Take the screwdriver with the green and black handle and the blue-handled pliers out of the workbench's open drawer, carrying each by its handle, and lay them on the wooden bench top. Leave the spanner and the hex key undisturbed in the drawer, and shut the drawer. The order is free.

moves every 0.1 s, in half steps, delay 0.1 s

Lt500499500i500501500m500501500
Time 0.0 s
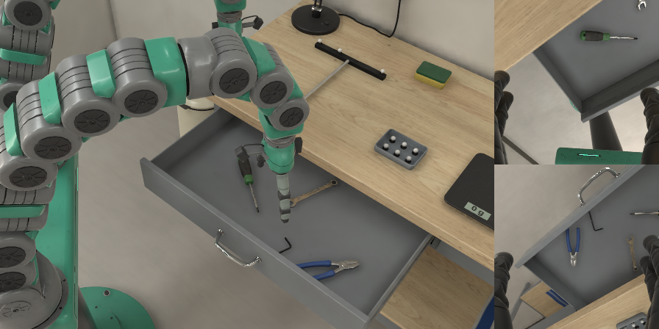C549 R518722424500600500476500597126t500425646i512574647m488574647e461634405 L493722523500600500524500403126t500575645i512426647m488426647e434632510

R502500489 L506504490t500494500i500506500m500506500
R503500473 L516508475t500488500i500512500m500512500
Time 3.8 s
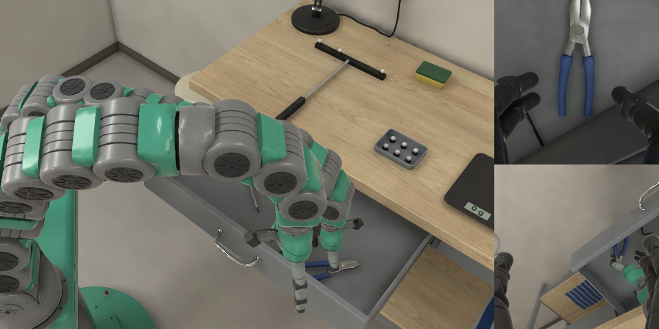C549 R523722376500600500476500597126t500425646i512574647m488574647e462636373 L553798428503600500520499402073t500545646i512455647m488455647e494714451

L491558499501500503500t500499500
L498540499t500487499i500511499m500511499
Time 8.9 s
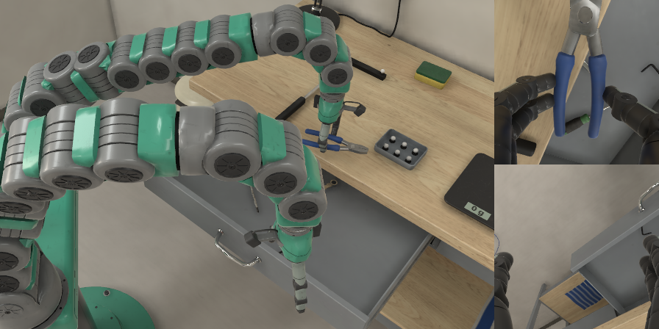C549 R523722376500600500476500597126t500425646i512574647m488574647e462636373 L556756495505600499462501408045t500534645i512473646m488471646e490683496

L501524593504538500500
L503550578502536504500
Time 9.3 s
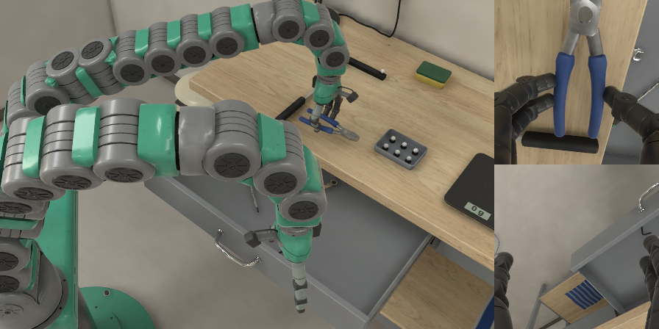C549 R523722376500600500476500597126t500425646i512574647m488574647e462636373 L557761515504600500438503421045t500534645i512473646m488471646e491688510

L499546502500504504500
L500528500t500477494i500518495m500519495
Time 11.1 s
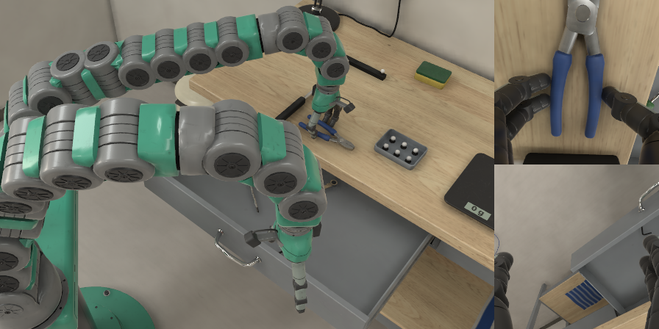C549 R523722376500600500476500597126t500425646i512574647m488574647e462636373 L557771517501600500435501424048t500532644i512468646m488466646e493695512

L498460499500500496500t500500501i500501501m500503501
L489434495500504496500t500502501i500498501m500501501
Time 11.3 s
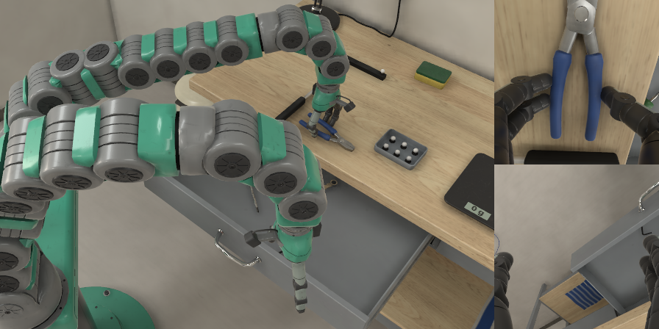C549 R523722376500600500476500597126t500425646i512574647m488574647e462636373 L557769517502600501435502424048t500533645i512469646m488466646e493694511

L478420491501508498500e474442496
L458440481503514502500t500503500i500497500m500498500e464436489
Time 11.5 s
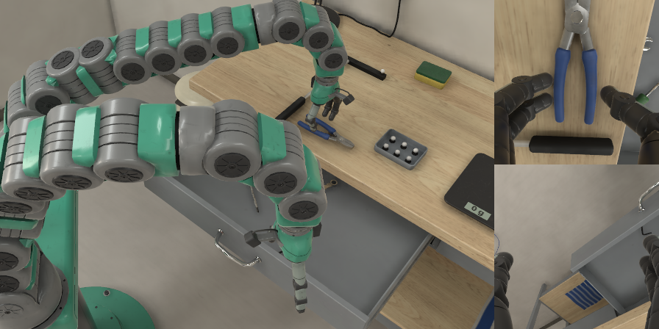C549 R523722376500600500476500597126t500425646i512574647m488574647e462636373 L555761516503600501433503426048t500533645i512468647m488468647e491688511

L438474471503516507500t500506500i500494500m500494500
L442492476502514508500
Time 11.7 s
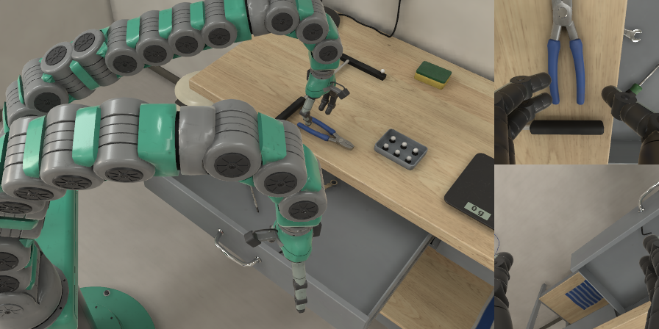C549 R523722376500600500476500597126t500425646i512574647m488574647e462636373 L550756514503600502429503430051t500535645i512466647m488467647e487681510

L468496487
hold
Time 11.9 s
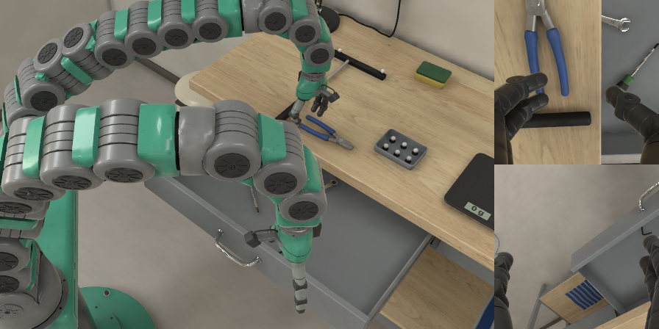C549 R523722376500600500476500597126t500425646i512574647m488574647e462636373 L544755512501600503426502433059t500539645i512463647m488463647e482674506

hold
R500500500 L484500492500500500500
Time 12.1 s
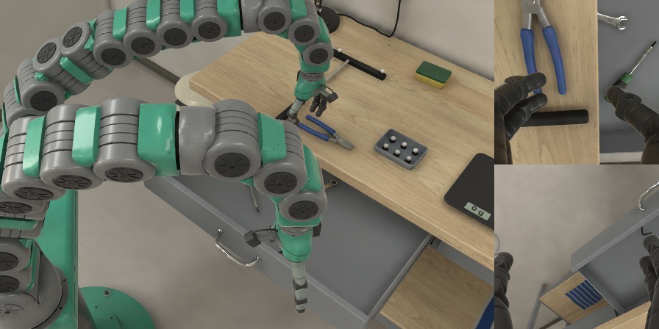C549 R523722376500600500476500597126t500425646i512574647m488574647e462636373 L544755512500600503426502433060t500539645i512462647m488462647e482674506

L463500484
L442498476502504501500
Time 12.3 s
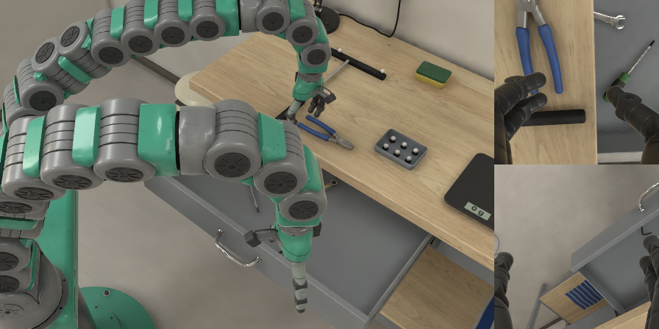C549 R523722376500600500476500597126t500425646i512574647m488574647e462636374 L541755511501600503426502433060t500539645i512462647m488462647e481672505

L424498467502510501500
L411498461503516502500
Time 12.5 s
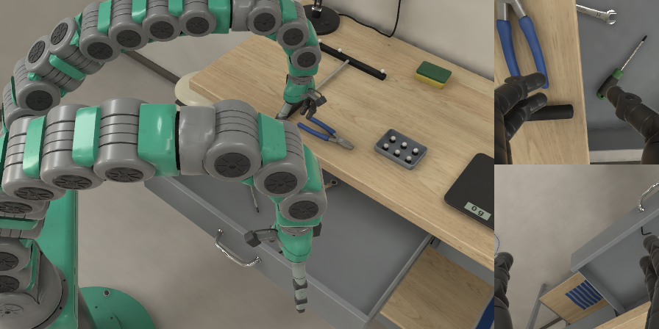C549 R523722376500600500476500597126t500425646i512574647m488574647e462636373 L535755508501600503424503435060t500539645i512462647m488462647e476667502

L409498460504520505500
L409508460504524505500
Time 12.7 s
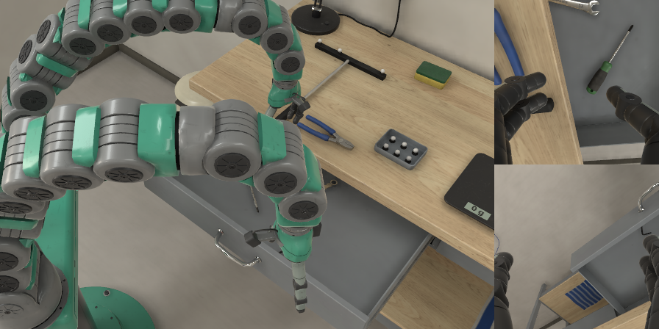C549 R523722376500600500476500597126t500425646i512574647m488574647e462636373 L525755504501600505420503440060t500539645i512462647m488462647e469661495

L411522465506524506500
L429546477506524506500
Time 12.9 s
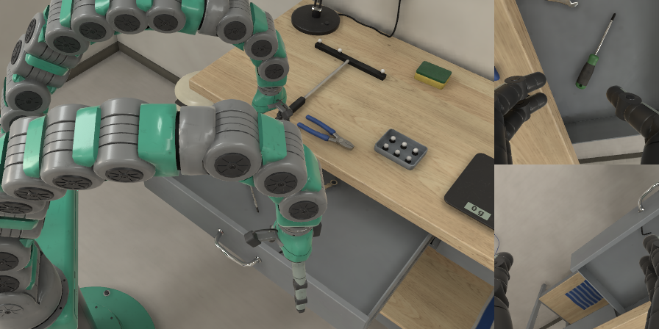C549 R523722376500600500476500597126t500425646i512574647m488574647e462636373 L515756500500600506415504447060t500539645i512462647m488462647e462656489

L451574491505524508500
L478590505503526507500
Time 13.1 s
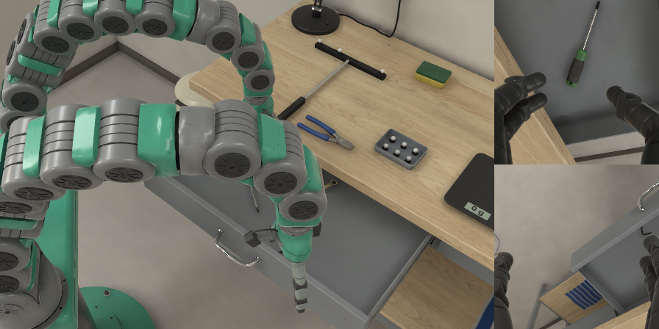C549 R523722376500600500476500597126t500425646i512574647m488574647e462636373 L508763498499600508411503455061t500539645i512462647m488462647e458656485

L493596515504524505500
L503594518504522505500
